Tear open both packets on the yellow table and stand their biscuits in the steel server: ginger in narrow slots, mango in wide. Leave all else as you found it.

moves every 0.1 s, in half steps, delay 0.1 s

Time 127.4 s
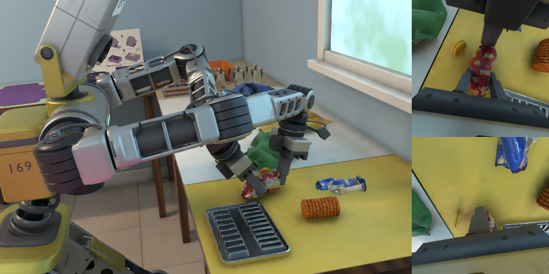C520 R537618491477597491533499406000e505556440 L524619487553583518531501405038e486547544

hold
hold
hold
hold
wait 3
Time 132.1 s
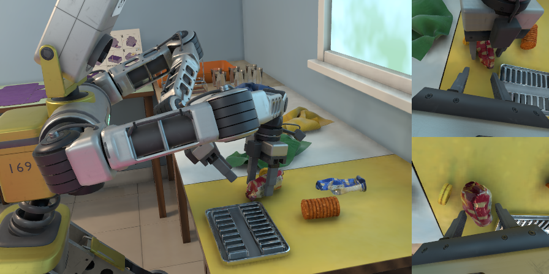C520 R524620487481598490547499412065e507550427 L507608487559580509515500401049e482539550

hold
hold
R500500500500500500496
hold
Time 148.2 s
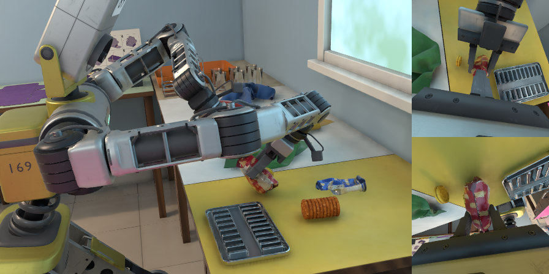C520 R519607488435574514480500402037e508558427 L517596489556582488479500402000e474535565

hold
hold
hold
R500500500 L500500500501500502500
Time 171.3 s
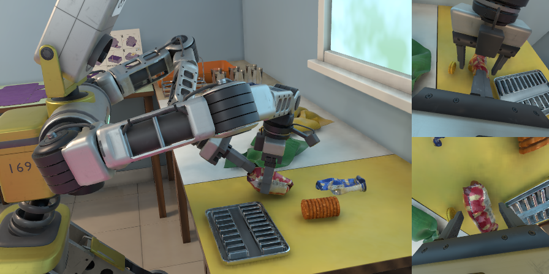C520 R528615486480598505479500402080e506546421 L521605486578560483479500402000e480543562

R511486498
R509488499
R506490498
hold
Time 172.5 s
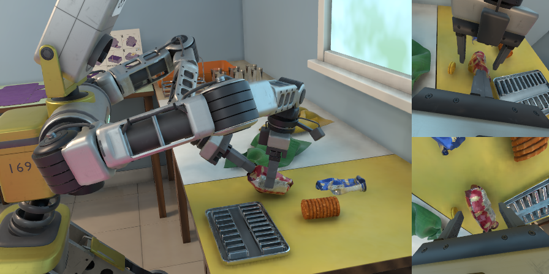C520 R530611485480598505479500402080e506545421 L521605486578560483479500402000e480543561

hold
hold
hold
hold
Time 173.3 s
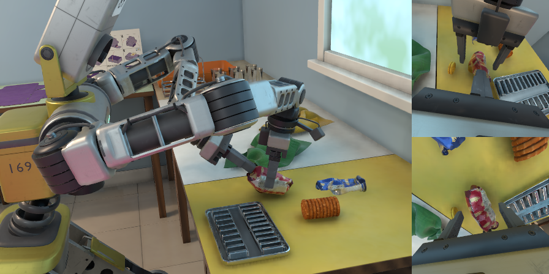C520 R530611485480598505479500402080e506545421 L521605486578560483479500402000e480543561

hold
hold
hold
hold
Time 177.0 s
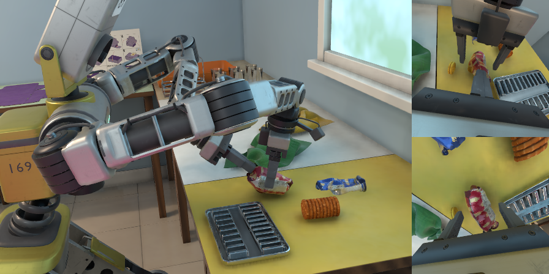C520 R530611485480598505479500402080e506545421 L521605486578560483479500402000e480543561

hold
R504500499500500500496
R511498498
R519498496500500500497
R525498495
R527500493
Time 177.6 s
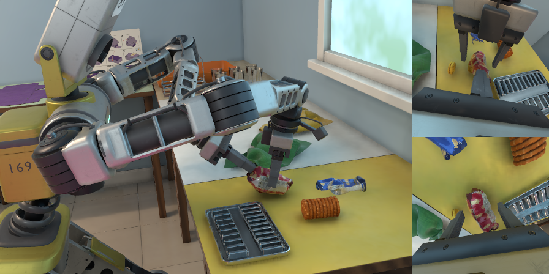C520 R533611485480598505479500402075e506545422 L521605486578560483479500402000e480543561

R523502494500500500496
R517504496
R509504499
hold
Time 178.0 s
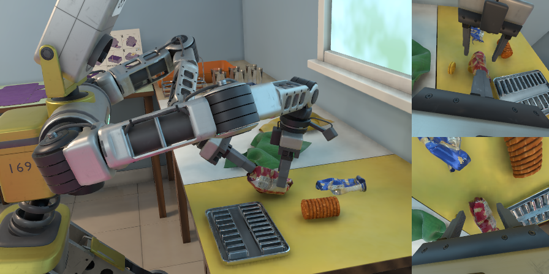C520 R537611484479598505479500402071e506547424 L521605486578560483479500402000e480543561

hold
R500500500500500500496
hold
R500500500500500500496
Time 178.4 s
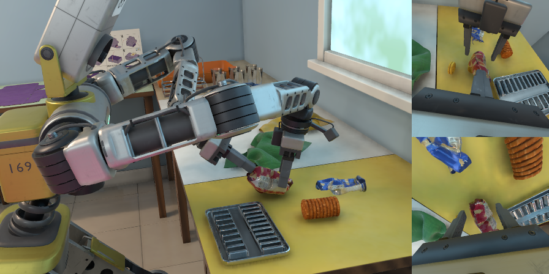C520 R538611484479598505479500402067e506547424 L521605486578560483479500402000e480543561

hold
R500500500500500500496
hold
R500500500500500500496
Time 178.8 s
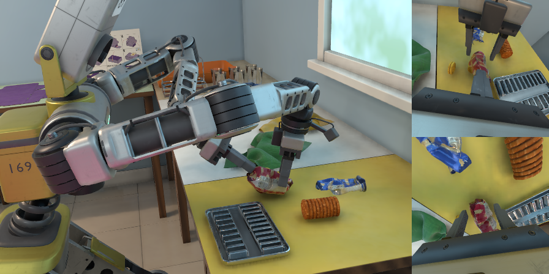C520 R538611484479598505479500402059e506547424 L521605486578560483479500402000e480543561

hold
R500500500500500500496
hold
R500500500500500500496
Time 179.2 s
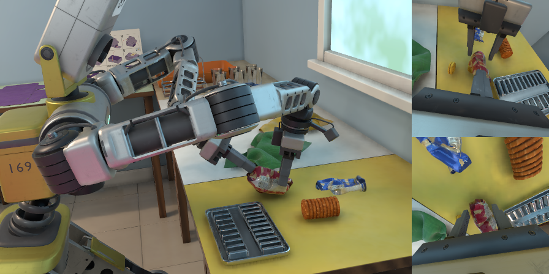C520 R538611484479598505479500402051e506547424 L521605486578560483479500402000e480543561

hold
R500500500500500500496
hold
R500500500500500500496
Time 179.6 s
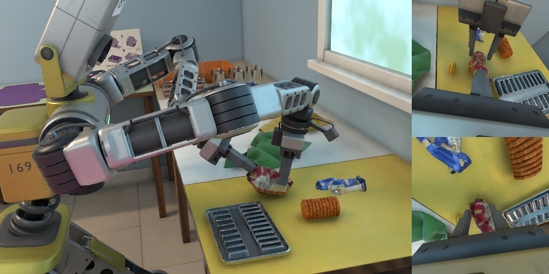C520 R538611484479598505479500402043e506547424 L521605486578560483479500402000e480543561

hold
R500500500500500500496
hold
R500500500500500500496
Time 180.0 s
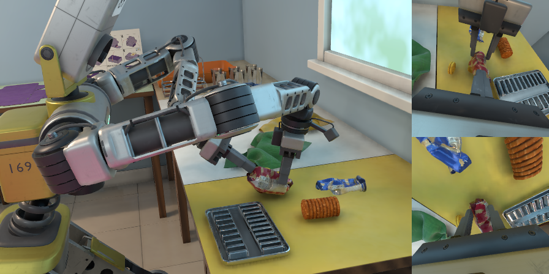C520 R538611484479598505479500402035e506547424 L521605486578560483479500402000e480543561

hold
R500500500500500500496
hold
R500500500500500500496
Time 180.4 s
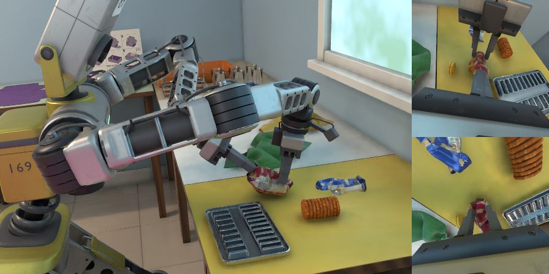C520 R538611484479598505479500402027e506547424 L521605486578560483479500402000e480543561

hold
R500500500500500500496
hold
R500500500500500500496
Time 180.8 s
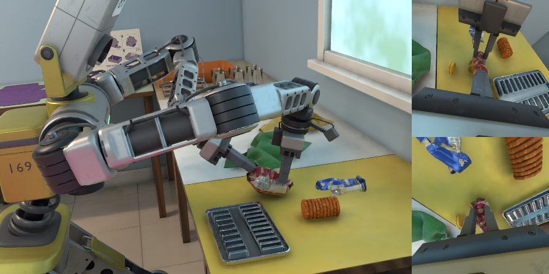C520 R538611484479598505479500402019e506547424 L521605486578560483479500402000e480543561

hold
R500500500500500500496
hold
R500500500500500500497
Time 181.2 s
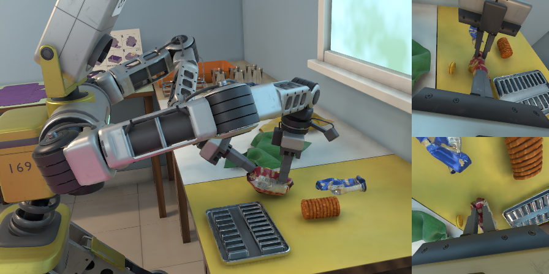C520 R538611484479598505479500402011e506547424 L521605486578560483479500402000e480543561

hold
R500500500500500500497
hold
hold
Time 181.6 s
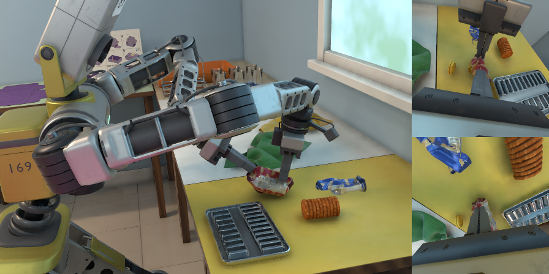C520 R538611484479598505479500402001e506547424 L521605486578560483479500402000e480543561

hold
hold
hold
hold
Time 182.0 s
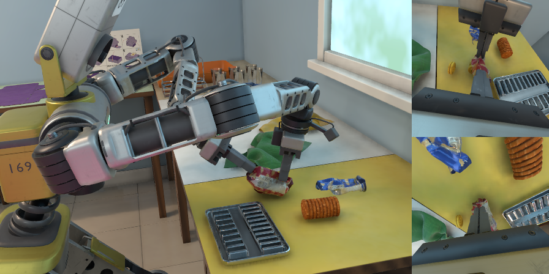C520 R538611484479598505479500402001e506547424 L521605486578560483479500402000e480543561

hold
hold
R500498500
L500498500
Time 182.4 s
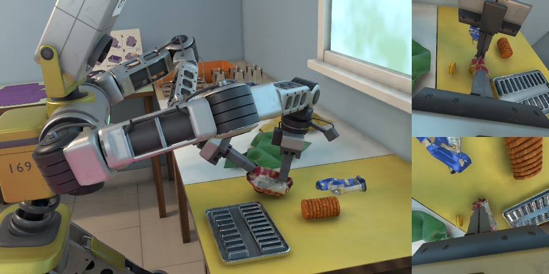C520 R538611484479598505479500402001e506547424 L521605486578560483479500402000e480543561

R501494497
R501492497
R499490498
R499490498 L501498497
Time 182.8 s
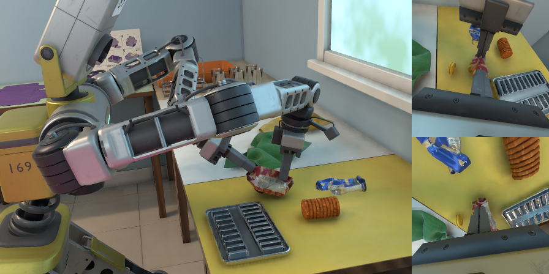C520 R538610483479598505479500402001e506547424 L521604486578560483479500402000e480543561

R501488497
R501488497
R499490498
R499490498 L502498499
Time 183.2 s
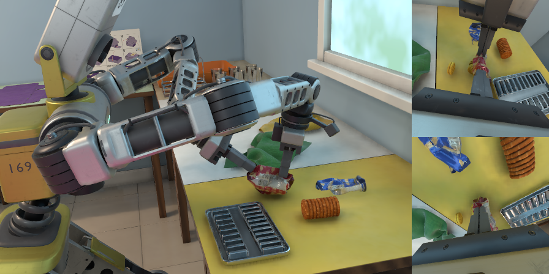C520 R538608483479598505479500402001e506546423 L521604485578560483479500402000e480543561

R499490498 Le498490494
R499490498
R499490498 L499500498
R501490497 L499500498
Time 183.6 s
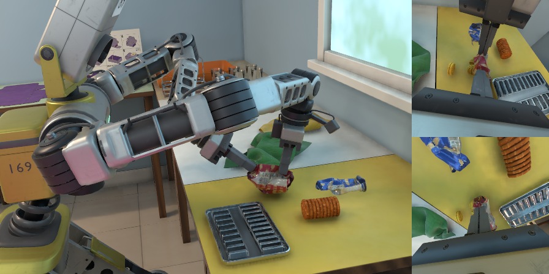C520 R537606482479598505479500402001e505545423 L521604485578560483479501402000e479541560

R501492497
hold
hold
hold
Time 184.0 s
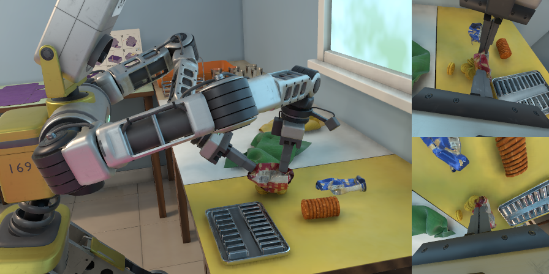C520 R538605482479598505479500402001e505544422 L521604485578560483479500402000e479541560

hold
hold
hold
hold
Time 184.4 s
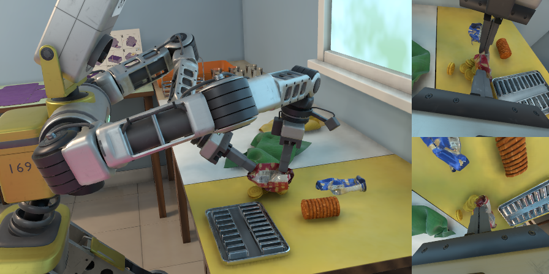C520 R538605482479598505479500402001e505544422 L521604485578560483479500402000e480541560

R500498500 L502498499
R500496500 L501496497
R499492498 L501492497
R498490497 L498490497
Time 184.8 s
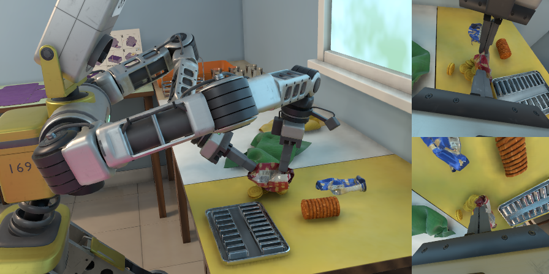C520 R538604482479598505479500402001e505544422 L521603485578560483479500402000e480541560

R499488496 L498490497
R499488496 L499490496
R499488496 L501488497
R499490496 L499488496
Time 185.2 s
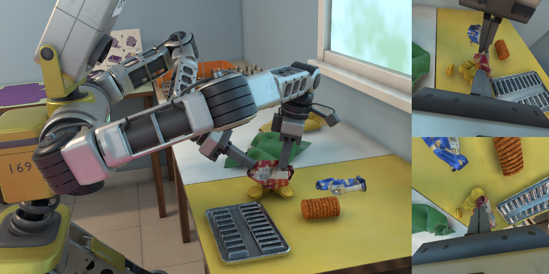C520 R537602481479598505479500402001e505543421 L521601484578560483479500402000e479540560

R499490496 L499488496
R499490496 L499490496
R499492498 L499492498
R500494500
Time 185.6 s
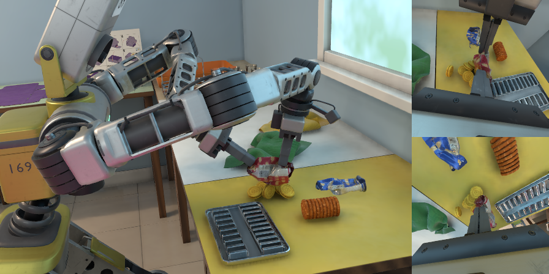C520 R537600480479598505479500402001e505542420 L520599483578560483479500402000e479539559

L500498500
hold
hold
hold
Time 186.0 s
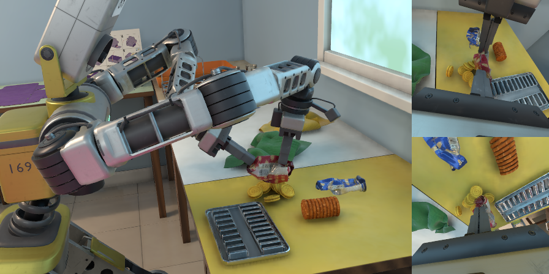C520 R537599480479598505479500402001e504541421 L520598483578560483479500402000e479538559

hold
hold
hold
hold
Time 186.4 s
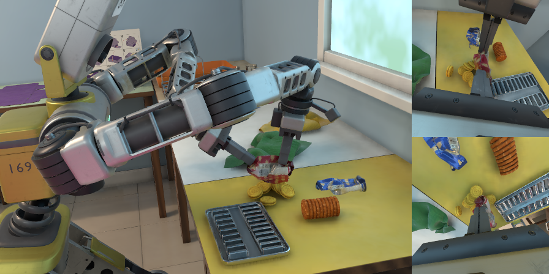C520 R537599480479598505479500402001e504541421 L520598483578560483479500402000e479538559

hold
hold
hold
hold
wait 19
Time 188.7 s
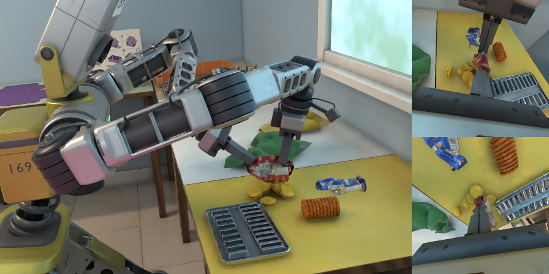C520 R537599480479598505479500402001e504541421 L520598483578560483479500402000e479538559

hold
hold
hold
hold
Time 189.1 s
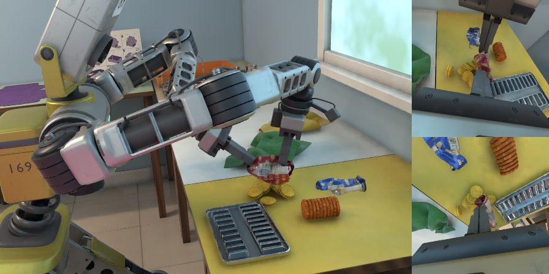C520 R537599480479598505479500402001e504541421 L520598483578560483479500402000e479538559

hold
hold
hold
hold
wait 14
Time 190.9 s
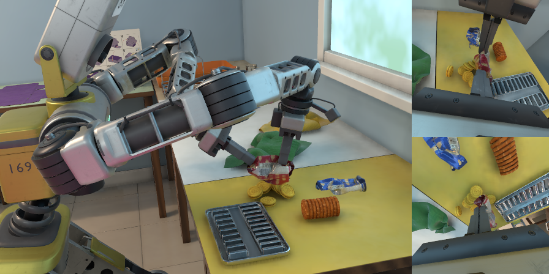C520 R537599480479598505479500402001e504541421 L520598483578560483479500402000e479538559

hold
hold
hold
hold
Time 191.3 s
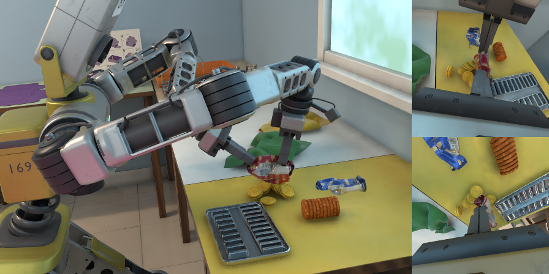C520 R537599480479598505479500402001e504541421 L520598483578560483479500402000e479538559

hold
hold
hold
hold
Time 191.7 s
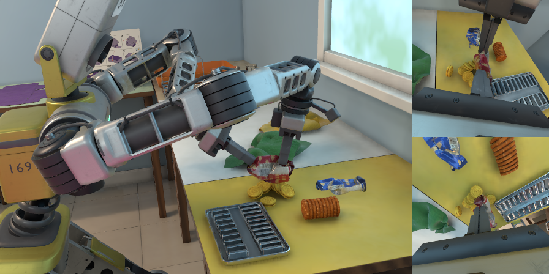C520 R537599480479598505479500402001e504541421 L520598483578560483479500402000e479538559

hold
R499500498500500500529
hold
hold
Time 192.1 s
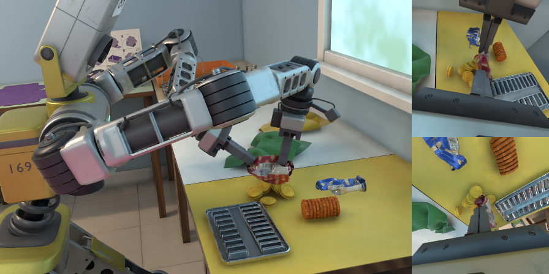C520 R537599480479598505479500402015e504541420 L520598483578560483479500402000e479538559

hold
R500500500500500500540
hold
hold
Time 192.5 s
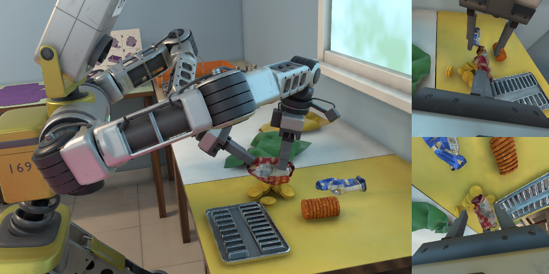C520 R537599480479598505479500402069e504541420 L520598483578560483479500402000e479538559

hold
R502496499500500500510
R501488497
R499472496
